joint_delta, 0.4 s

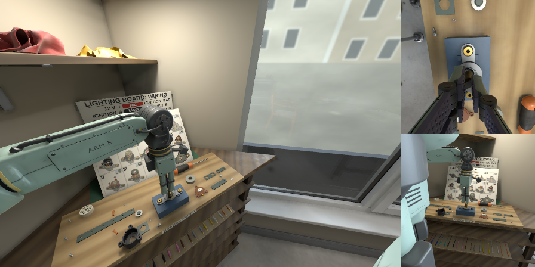R joints -53 116 68 121 -123 -94 -166, 574 -99 110, 0 0 -100, 100 6 0, 8. Torso joints 587. Base. Camera 236 -44 485, 77 -43 -47, -48 -87 0

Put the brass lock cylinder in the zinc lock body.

R500493511510511510496498 B500500500
